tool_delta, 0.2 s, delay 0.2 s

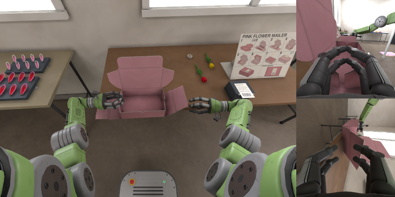R 257 647 397, -96 24 16, -24 -97 -3, 38, tips 18 -27 146, 18 27 147, -18 28 147, -18 -27 147. L -155 607 419, 99 -2 12, 12 -2 -99, 0, tips 18 8 146, 18 -5 147, -18 -5 146, -18 7 147. Base. Head 0 55. Camera 1463, 0 82 57, 100 0 0

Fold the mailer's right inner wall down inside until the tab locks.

R506502519496502502493t500504499i500494499m500494499r500506499 L497501500499501500501t500496499i500505498m500502498r500496498 B500500500
